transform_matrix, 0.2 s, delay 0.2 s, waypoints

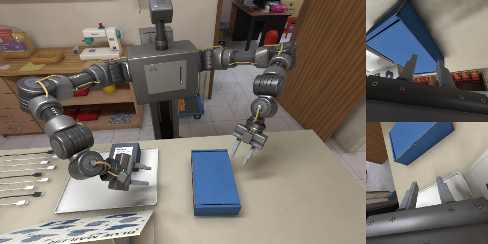R 603 -185 968, -7 71 -70, 83 -35 -44, 40. L 627 172 972, 27 -42 -87, 84 55 -1, 42. Base. Camera 969 -145 1544, -71 19 -68, 27 96 -1
right matrix: 0.552 0.831 -0.072 0.603 0.613 -0.345 0.711 -0.185 0.566 -0.437 -0.700 0.968; gripper: 0.040
left matrix: -0.478 0.836 0.270 0.627 0.723 0.549 -0.420 0.172 -0.500 -0.006 -0.866 0.972; gripper: 0.042
base: 0.000 0.000 0.000

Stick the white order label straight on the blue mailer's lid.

right matrix: 0.688 0.650 -0.323 0.557 0.568 -0.206 0.796 -0.274 0.451 -0.732 -0.511 0.973
left matrix: -0.473 0.838 0.273 0.644 0.723 0.546 -0.423 0.162 -0.503 -0.002 -0.864 0.984
